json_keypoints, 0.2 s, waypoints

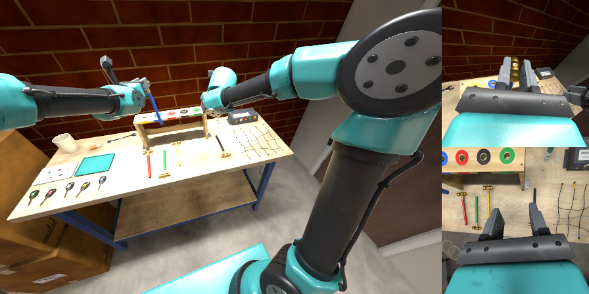R 640 -175 300, 66 9 -75, 14 -99 0, 48. L 711 76 407, 90 -45 -2, -44 -89 10, 20. Camera 48 -27 626, 69 -23 -69, -32 -95 0
{"right": {"points": [561.7, -186.4, 389.6, 635.6, -141.4, 299.8, 645.1, -208.8, 299.6]}, "left": {"points": [603.2, 129.6, 409.9, 701.9, 58.5, 409.5, 719.3, 93.8, 405.4]}}

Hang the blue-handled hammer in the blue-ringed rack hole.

{"right": {"points": [561.8, -186.5, 389.5, 635.7, -141.4, 299.7, 645.3, -208.8, 299.5]}, "left": {"points": [675.7, 133.4, 426.8, 779.6, 72.5, 427.2, 788.4, 90.8, 427.1]}}
